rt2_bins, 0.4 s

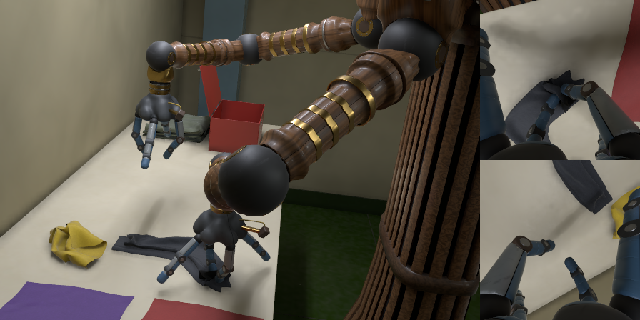R 667 -115 219, 0 0 -100, 100 2 0, 35, tips 0 -27 179, 143 0 160, 0 27 179, -143 0 161. L 434 167 21, 0 0 -100, -56 83 0, 9, tips 0 15 179, 146 0 158, 0 -14 178, -146 0 157. Base. Camera 330 1268 739, 6 -94 -35, -99 -10 9

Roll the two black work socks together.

0 128 128 128 128 128 128 209 128 128 128 128 128 128 128 128 128 128 128 128 129 127 128 128 128 128 255 128 123 128 128 128 128 128 133 128 128 128 128 128 128 128
